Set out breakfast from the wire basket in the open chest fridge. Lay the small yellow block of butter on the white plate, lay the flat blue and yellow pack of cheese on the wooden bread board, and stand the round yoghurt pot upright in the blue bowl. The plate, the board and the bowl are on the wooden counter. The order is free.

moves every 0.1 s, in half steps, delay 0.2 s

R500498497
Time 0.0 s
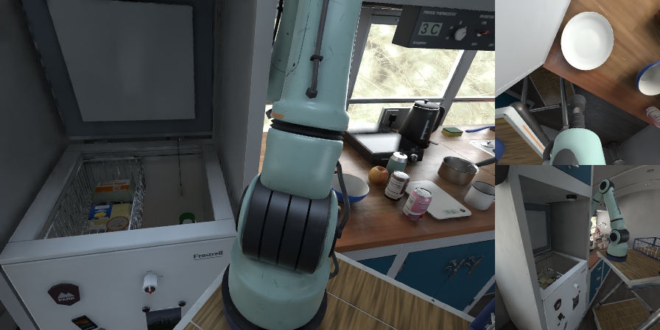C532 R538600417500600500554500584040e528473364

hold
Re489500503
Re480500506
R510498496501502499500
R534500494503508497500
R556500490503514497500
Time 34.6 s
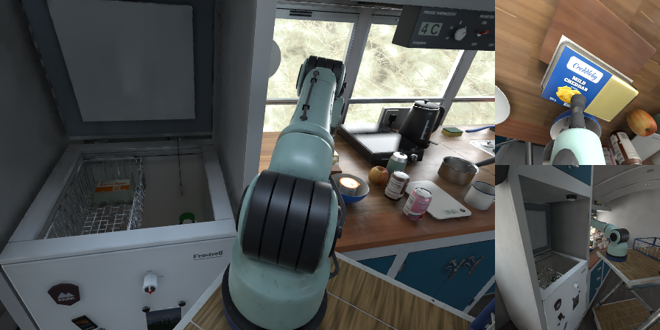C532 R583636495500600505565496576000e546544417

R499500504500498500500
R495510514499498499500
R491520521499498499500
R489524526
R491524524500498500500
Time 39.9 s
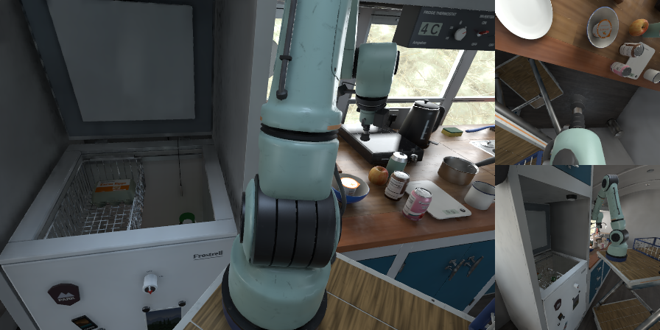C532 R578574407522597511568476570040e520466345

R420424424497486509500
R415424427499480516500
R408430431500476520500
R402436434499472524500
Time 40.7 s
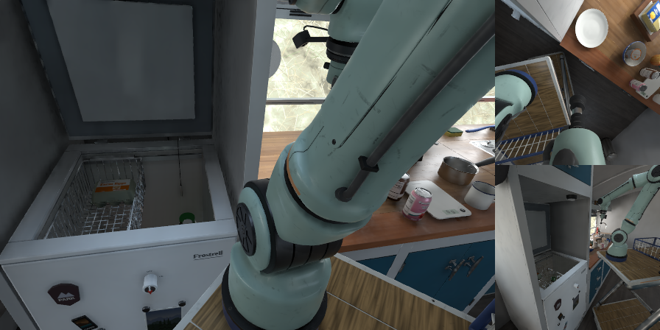C532 R536545377495599513543490590040e537473279

R374480455496460521500e539518488
R373486456496462518500
R372494461496464516500
R371506468498466514500
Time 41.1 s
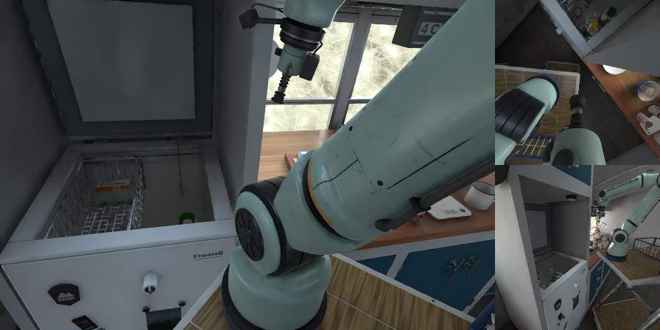C532 R509541366478597506517497599040e546477275

R371522476499468513500
R372536483497470511500
R378552492497472509500
R384566500499474507500
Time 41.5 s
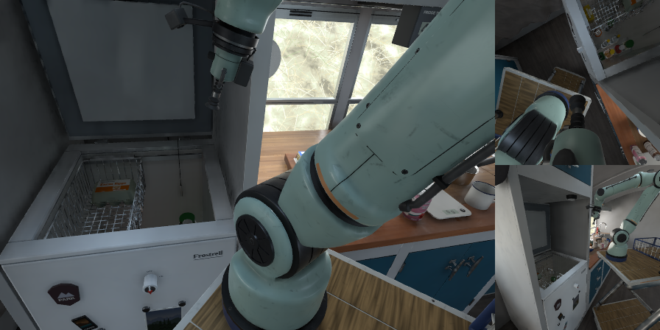C532 R481546361470595498493499600040e546471288

R393578505499478507500
R397586510499482504500
R403590512501484501500
R406594515503488500500
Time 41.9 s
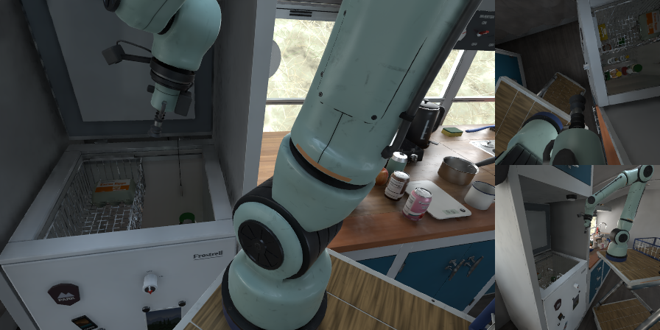C532 R457563362468594492476500597040e526463311

R410598516504490498500
R411598518507490498500
R411600521508492494500
R413600525510496493500
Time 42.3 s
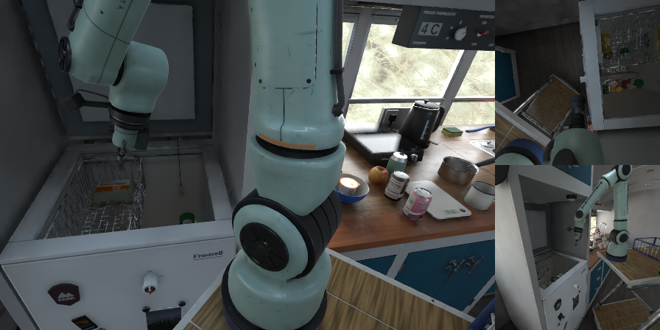C532 R437585366470595492467497594040e496465332

R416600527511498491500
R416602530511498488500
R419602533511498486500
R423604537511500483500
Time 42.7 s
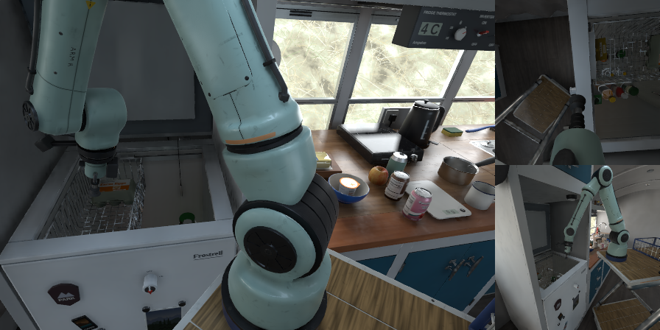C532 R418607372478598498464494593040e466479342

R429606543508500483500
R437608545505500486500
R446612545503500489500
R453614544500500492500
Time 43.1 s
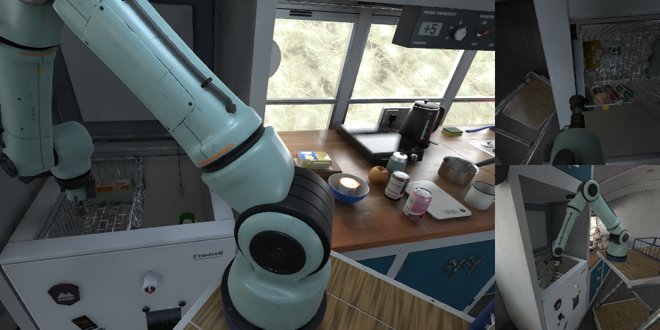C532 R402630382491600504463493593040e441501345

R463606536497502492500
R470596529497500494500
R479582522497500497500
R486566514499500499500
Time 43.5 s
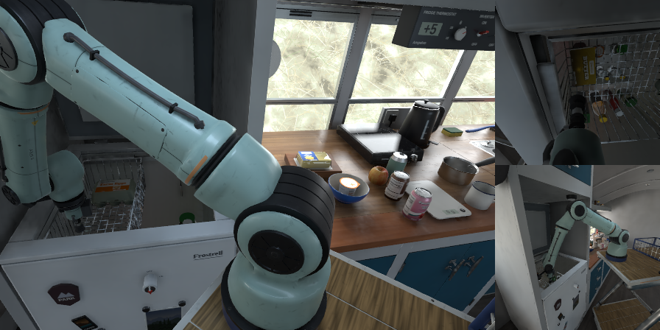C532 R393654390498600502463497593040e428525353

R492546509
R496530504500500500500
R499514501
hold
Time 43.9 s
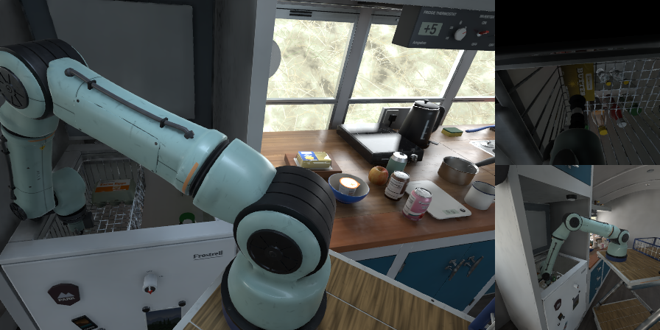C532 R390665392500600501463499593040e425536356

R501498499
hold
R501500499500500500460
R500514500
R500530503499500499500
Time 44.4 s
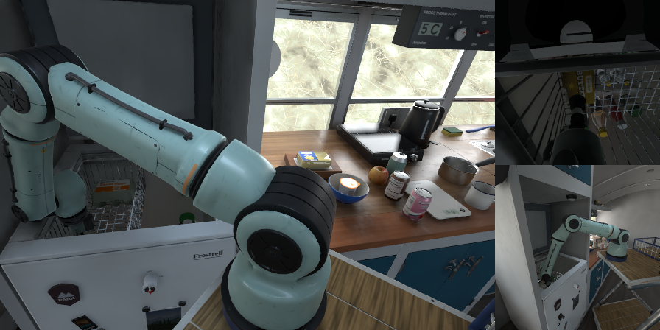C532 R390666392500600501463499593040e425537356

R500536503
R500536503
R500528500
R501520499
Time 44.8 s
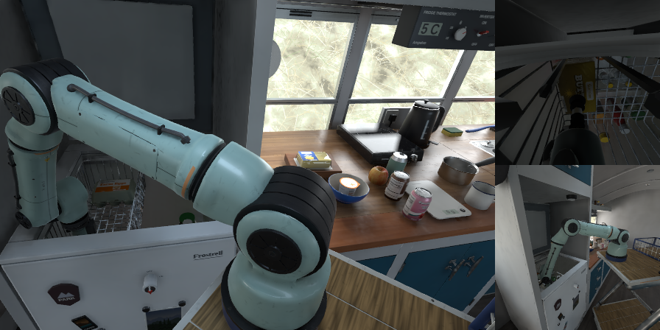C532 R390674393500600500463500593000e424544358

R501514499
R500508500
hold
hold
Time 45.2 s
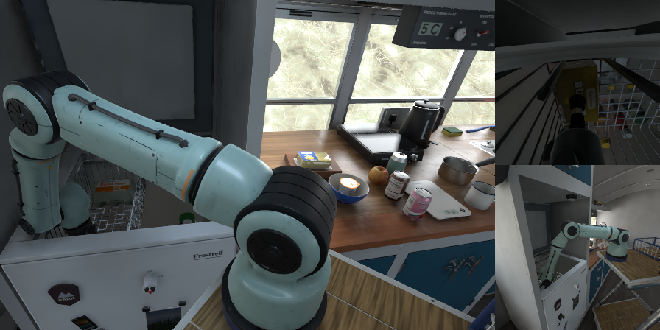C532 R390677393500600500463500593000e423547358

R501492501
R501478501501500501500
R501460501503500503500
R503448503503500503500
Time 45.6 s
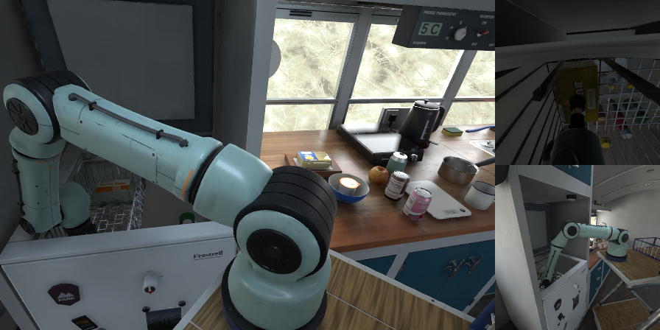C532 R390676393500600501463499593000e424545358

R507434504506500503500
R509424505507498504500
R510412504509498505500
R514404502510498507500
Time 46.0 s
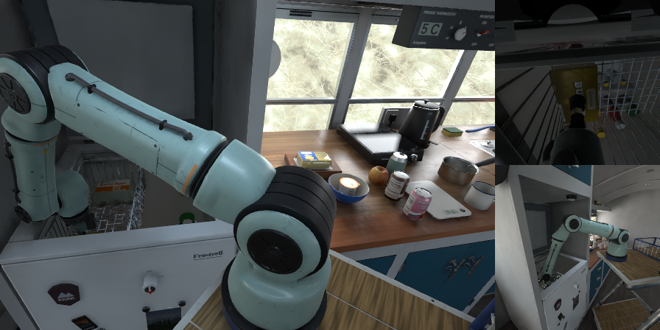C532 R391662394497600505462494592000e426533355

R518398498509498508500
R522398491506496508500
R529400484504496510500
R532402478504496510500
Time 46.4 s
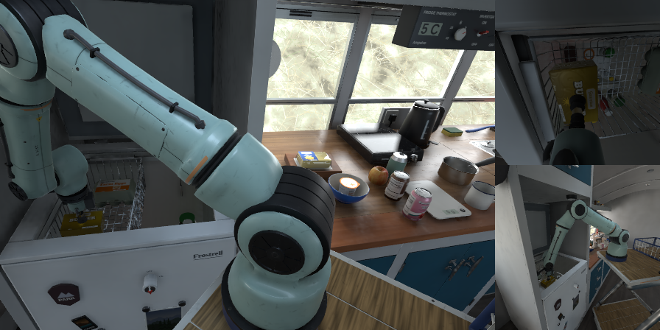C532 R395641394490599511461486591000e434513349

R536408471502494510500
R539416465497494511500
R539426465496494510500
R537436467496494510500
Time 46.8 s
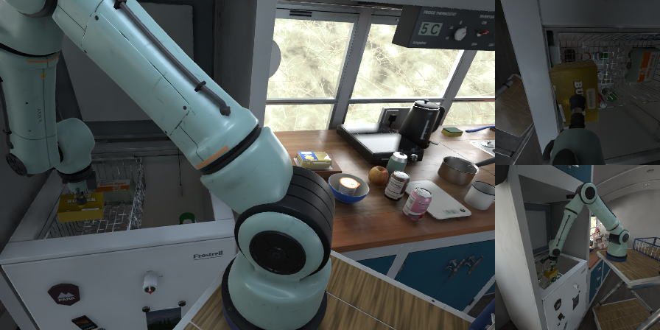C532 R403621388482598511459482589000e448494345

R533448471495494509500e558454497
R529456475493496507500
R524464478494496506500
R519472485
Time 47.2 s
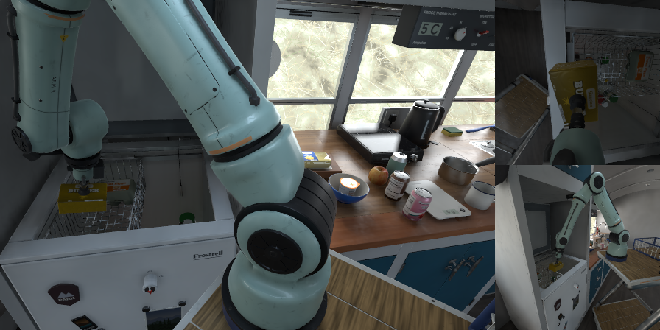C532 R410609381475596507456482588000e461483344

R511484491499500501500
R503494497
hold
hold
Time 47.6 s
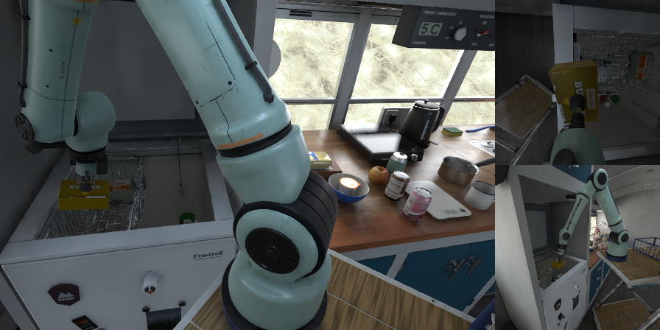C532 R413605379473596505456483588000e466480343

hold
Re494502492
Re485504481
Re481506474
Re478506471
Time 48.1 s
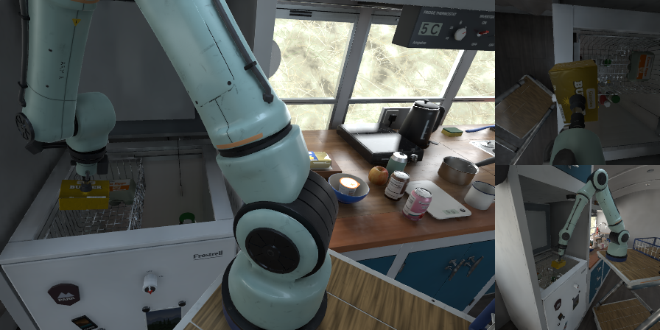C532 R413606379473596505456483588000e464480341

Re477508469
Re477510467
Re474512464
R503496500e472514462
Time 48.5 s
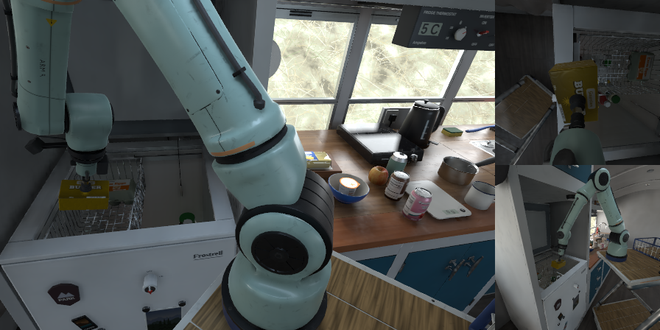C532 R413606379473596505456483588000e459482335

Re471516458
R501498499e468522455
R501498499e465526453
R506492494499498501500e478518460
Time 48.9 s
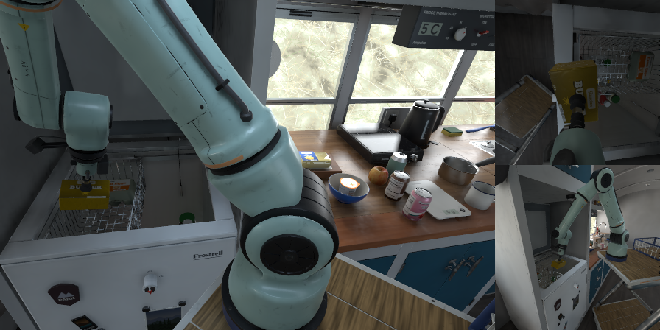C532 R413605379473596505456483588000e452486325

R518480484494496503500e514488486
R538464472492496506500
R554448461490494507500
R565434455487492507500
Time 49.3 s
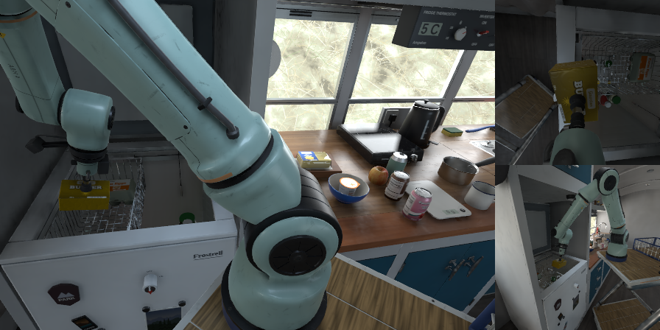C532 R415603377471596502455484588000e455484321

R577420451486492509500
R582414451487492507500
R575422459490496504500
R566432469492498503500
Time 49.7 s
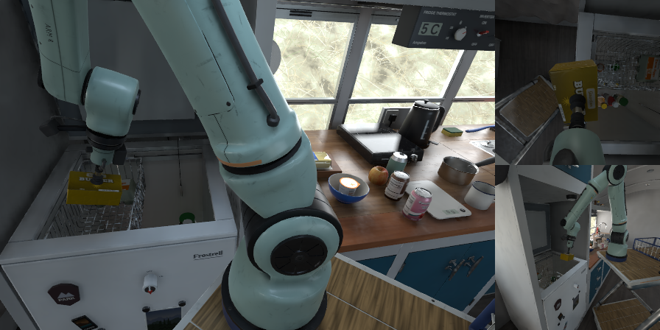C532 R431587367465593492451489586000e483468320

R563436472493498502500
R563434474494500503500e699494549
R565430479496502504500e687514524
R574422480497506503500
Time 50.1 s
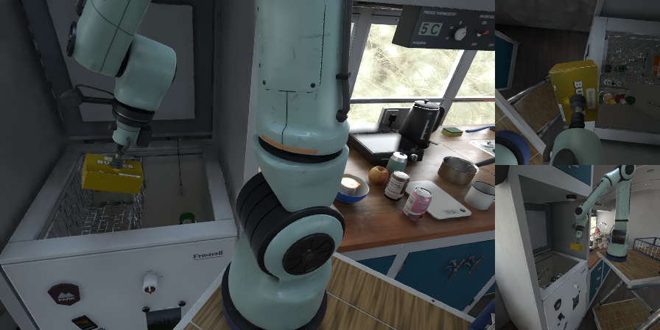C532 R446573360463592485449494586000e523463328

R589416479499508501500
R601416483499512501500e667560435
R613422492499516501500e648572420
R620438504497518500500e625578418
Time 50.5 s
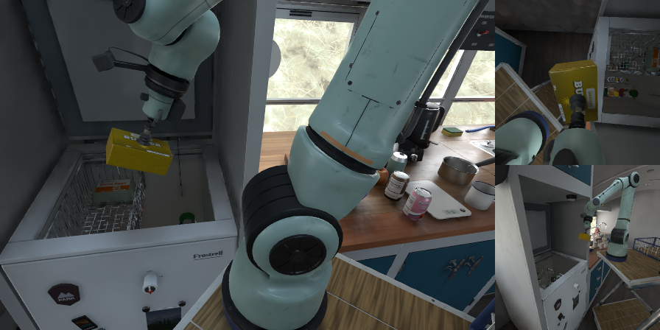C532 R464555356460590485454494588000e563473320

R626458515496522502500
R629476527496526502500
R631492534497530500500
R630504538500536497500
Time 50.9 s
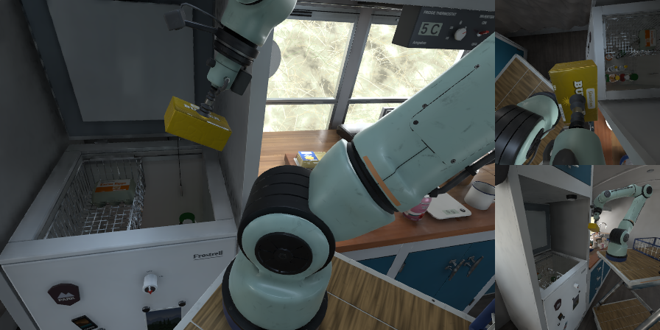C532 R492544358456589490469495595000e586491302

R628512539504542496500
R627514544511548494500
R624512549517556488500
R619506552519562485500
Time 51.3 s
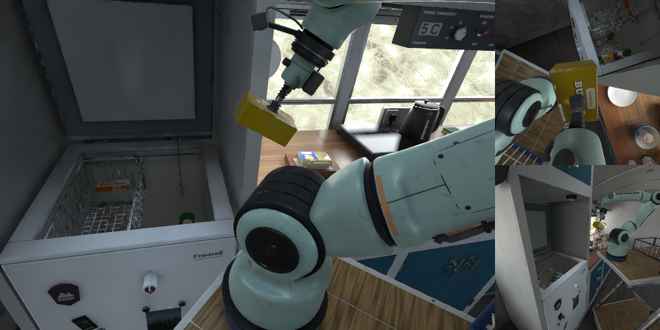C532 R521546367456590504497494600000e589501281

R607500553522564482500
R596494550521566478500
R586486546519568477500
R579476539518568476500
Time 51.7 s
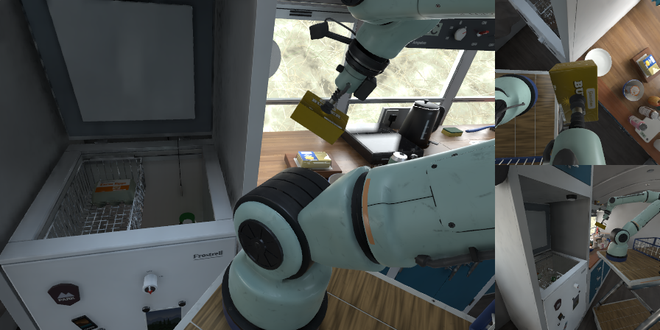C532 R546547379476591534541477588000e572494269

R571466529516568474500
R563462521511566474500e380440527
R556464514505562474500e417454540
R550470514498560476500
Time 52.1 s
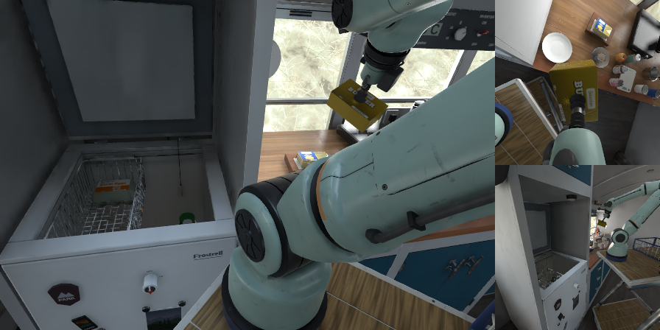C532 R563541386515587548573458554000e544478271

R541484517491558478500
R537506525484552479500
R535530533481544482500
R529554545483536486500
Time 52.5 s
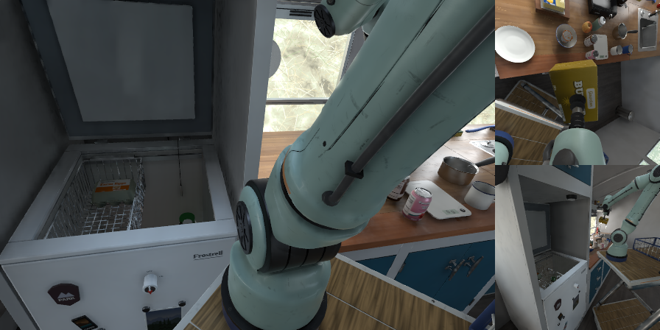C532 R572537389548582530581445521000e528468289

R521582556481530491500
R510604559483522495500
R499616559489512500500
R487620554492506506500
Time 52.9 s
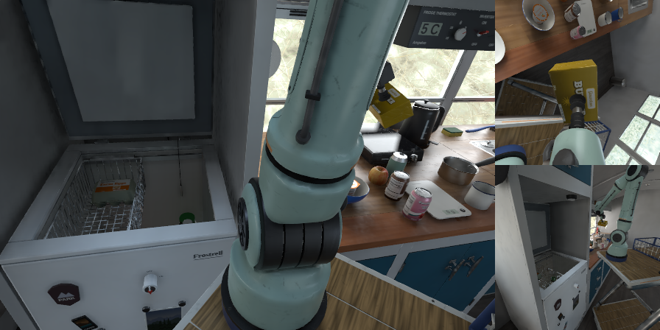C532 R578552400560580503579440508000e520463326

R477622550495502509500
R469620547496498513500
R463616545498496517500
R461608541499494518500
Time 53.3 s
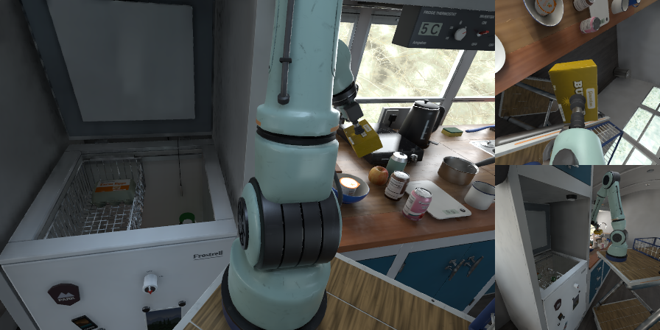C532 R574579412557582496582443508000e515471360

R499498501500500500500
hold
R499500501500500500500
hold
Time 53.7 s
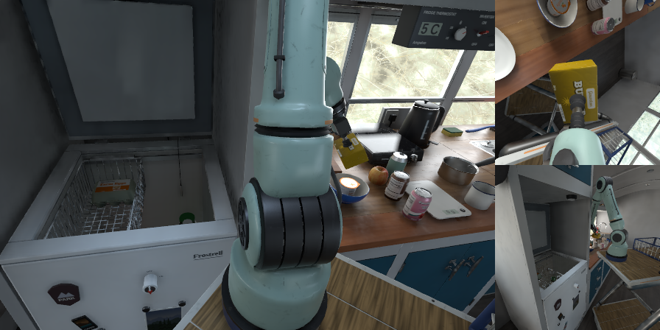C532 R573584414555583495583445508000e514472362

hold
R500498500
Re513498495
Re520498494
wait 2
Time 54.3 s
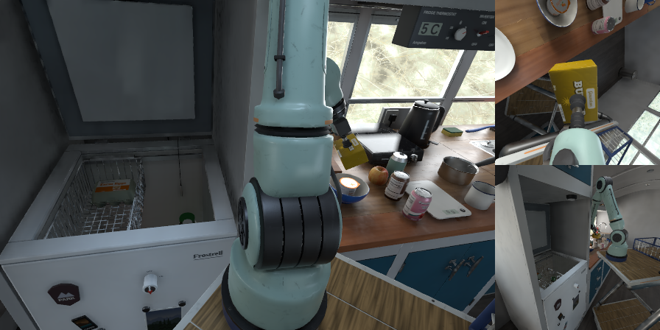C532 R572585414555583495583445508000e516471361

R501498499
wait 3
R501498499
R501502499
R504506498e516500501
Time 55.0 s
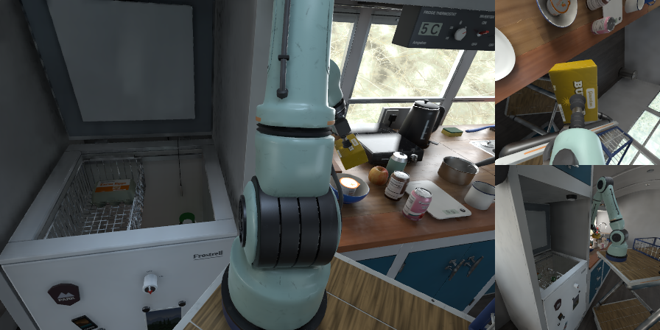C532 R573585414555583495583445508000e517471361

R504508498e525500499
R506508497e527500501
R504510498e530502501
R506512500500498503500e535502501
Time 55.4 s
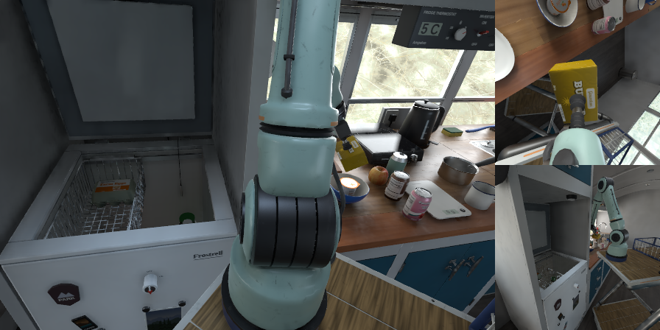C532 R573587414555583495583445508000e521472361

R506512500e540504499
R506510500e542504499
R507506501e545504496
R507502504e545504493
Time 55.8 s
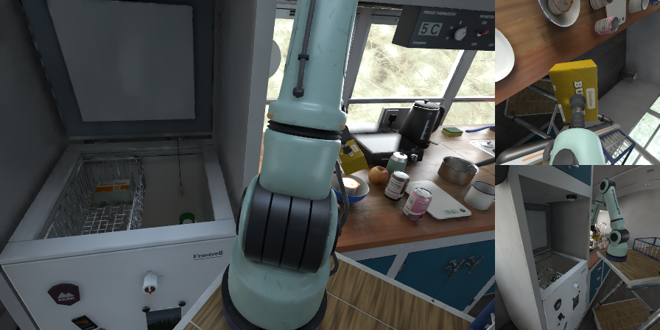C532 R574590414554584495584446509000e530472362

R507500504501498501500e544504492
R507498504e544504489
R509494505e541506489
R507490507e538506489
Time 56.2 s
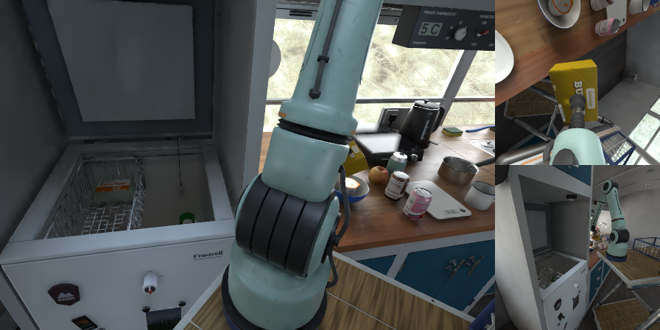C532 R575591415554584496584447510000e540473360

R506488506e532504489
R507490504e527504489
R506492503e521504492
R504492501e511502494
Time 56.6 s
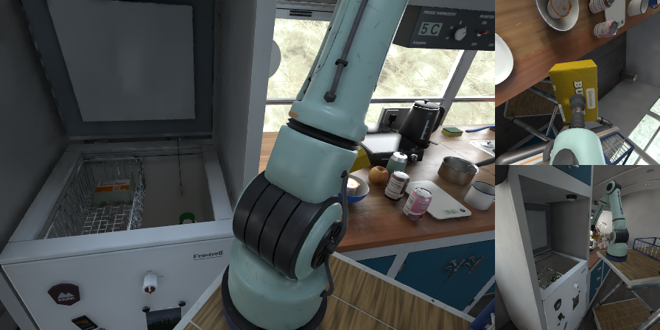C532 R577589417554584496584447510000e547474357

hold
hold
hold
R490516507497496506500
R481536517492492512500
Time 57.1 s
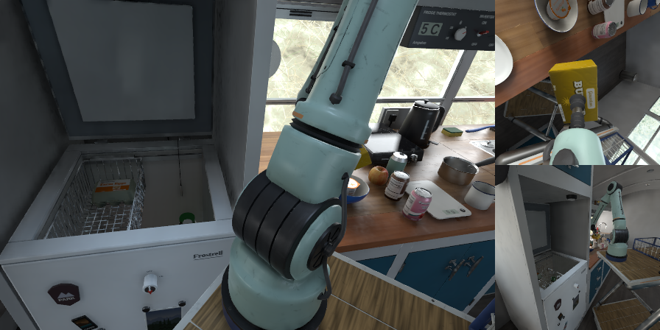C532 R577588417554584496584447510000e549475356

R472552529489488514500
R464562535488484519500e541544553
R460570536486480523500e547552555
R457574536488476524500e545558557
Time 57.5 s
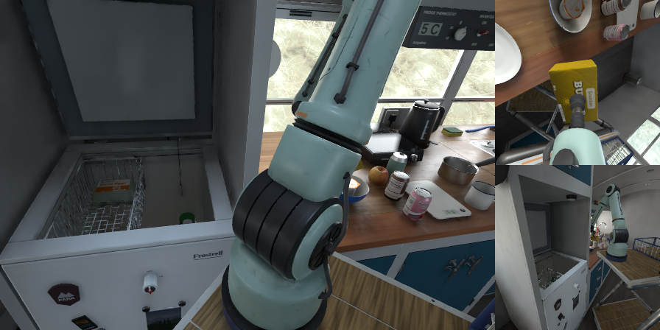C532 R572598422546588494587455519000e555482366

R453574538486472526500
R451574537486468526500
R450574532488462527500e541570550
R447572530489458529500e542572543
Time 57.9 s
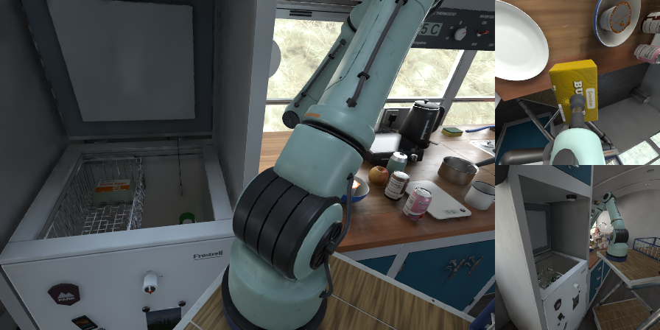C532 R562615431530595491588476541000e565496379

R447568524494456527500e536568537
R445564517499456524500e526564533
R452554510502462518500e518552528
R459544505503470514500
